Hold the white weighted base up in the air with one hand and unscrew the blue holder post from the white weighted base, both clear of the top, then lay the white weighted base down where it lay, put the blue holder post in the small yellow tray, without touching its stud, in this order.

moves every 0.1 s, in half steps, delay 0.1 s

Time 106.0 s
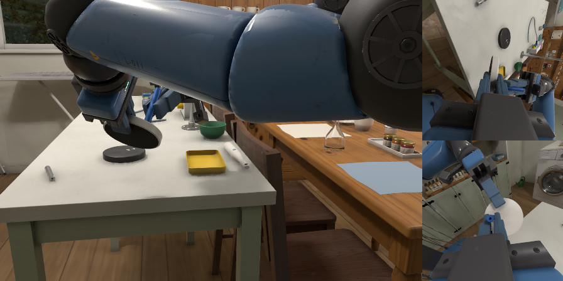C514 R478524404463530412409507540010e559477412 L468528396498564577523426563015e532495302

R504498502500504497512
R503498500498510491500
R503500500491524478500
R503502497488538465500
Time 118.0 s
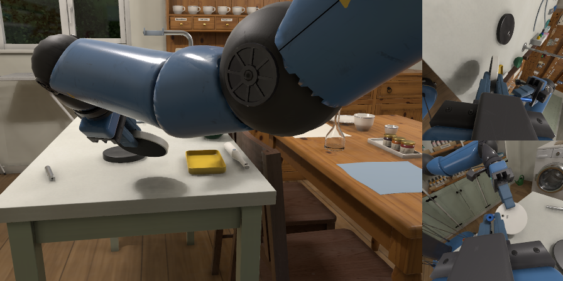C514 R485526425464530412409507540011e563497421 L467539415520562576516422560015e516500318

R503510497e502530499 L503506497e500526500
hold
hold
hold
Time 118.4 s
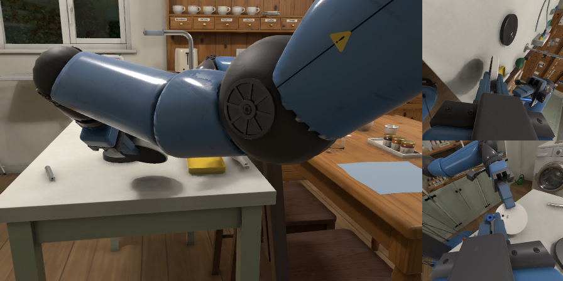C514 R485530425464530412409507540011e563503421 L467542415520562576516422560015e516506318

hold
L500506497
L500518497
L502522496
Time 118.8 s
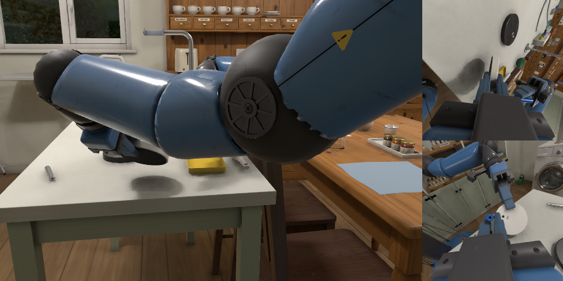C514 R485530425464530412409507540011e563503421 L467543415520562576516422560015e516506318

R502498499 L503518497
L503510497
hold
hold
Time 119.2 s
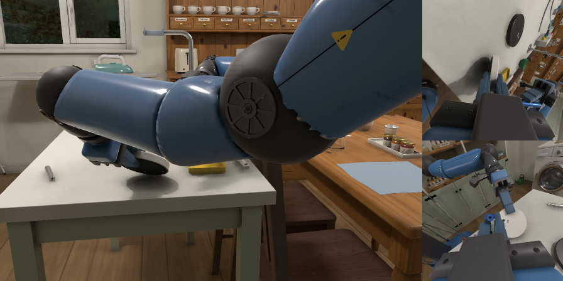C514 R485530425464530412409507540011e563503421 L467548415520562576516421560015e516506318

R497500508513498499500 L502498499500500500540
R488502516530496498500 L502498499500500500540
R481502524543492494500 L502498499502500499540
R478504530552492492500 L502500499502500499540
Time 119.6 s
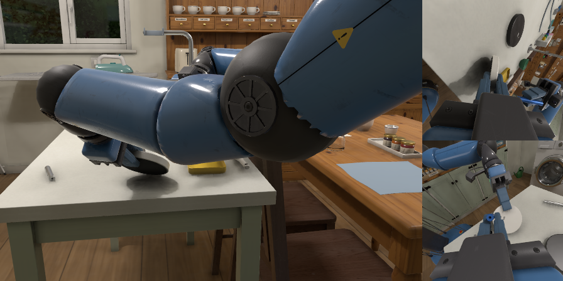C514 R483531428466543416408503539011e561501422 L467548415520562576516422560016e516505318

R478504533557492492500 L500502500500500500540
R479506534558490494500 L502504499500500500540
R484504533557490492500 L502502499500500500540
R491504532557492492500 L502504499
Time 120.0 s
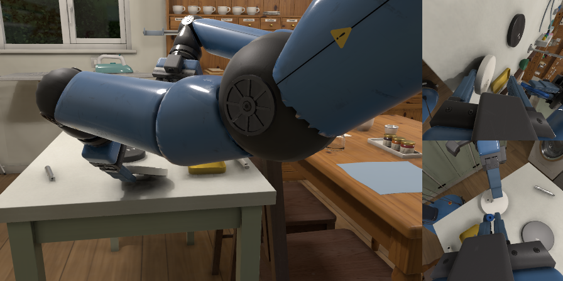C514 R478532435475576440405494531011e555495421 L467549415520562576516421560076e516505318

R497506527557492492500 L502502499
R503508524557490492500 L500502497
R509508522557490492500 L500500494
R514508519557492492500 L499496490
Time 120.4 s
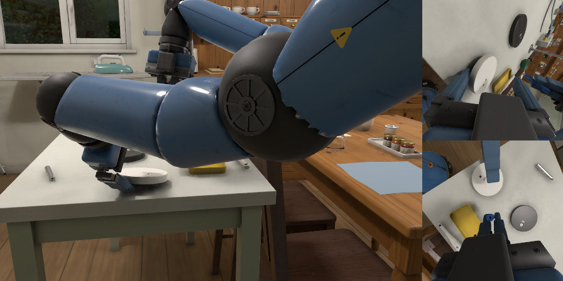C514 R478534442484596477403488520011e552498414 L467551414520562576516421560094e516505318

R522510516557492492500 L498496486
R529512512557490492500 L497496484
R535512509557490492500 L497498481
R539512505557490492500 L496498480
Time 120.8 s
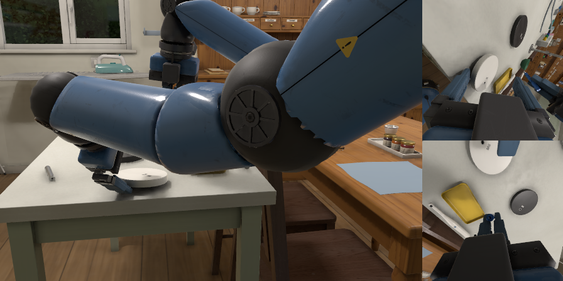C514 R482536445489598518401488508011e554507403 L466550412520562576516421560094e516507317

R545512503557490492500 L493490471
R548514500557492492500 L493482458
R551514498557492492500 L490454455
R551512495556492491500 L490428458
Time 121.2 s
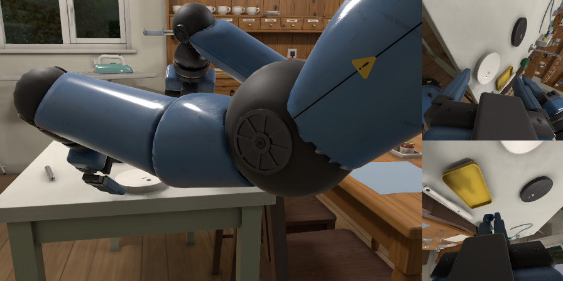C514 R492538446492582557400493497011e564521390 L464547404520562576516421560093e517510313

R546510494547492493500 L492428467
R536508495536494495500 L496444477
R520504498519498497500 L499468490
hold
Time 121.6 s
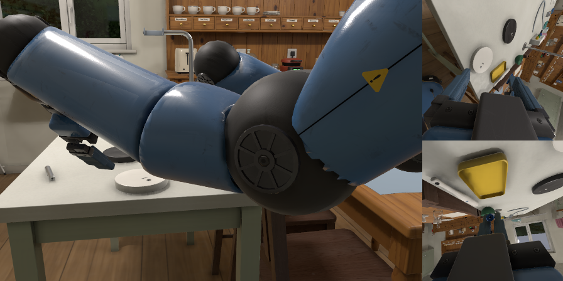C514 R501540445492560580400500490011e578530380 L463533398520562576516422560093e516512309

hold
hold
hold
hold
R500516500
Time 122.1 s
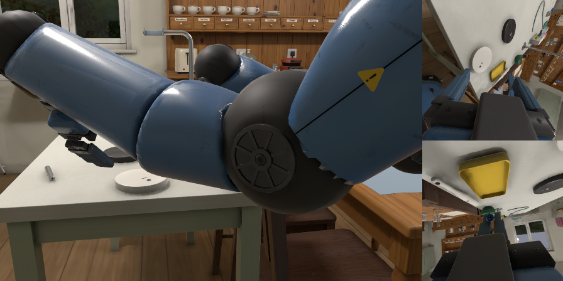C514 R501540445492560580400500491011e579531380 L462533398520562576516422560093e516511309

R497536500
R494552500
R493558501
R496550501
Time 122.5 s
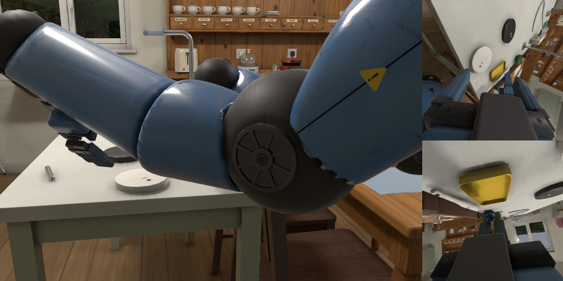C514 R500547445493560580400500491011e580531379 L463533398520562576516422560093e516511309

R500536500
R502526499
R502518499
R502508499
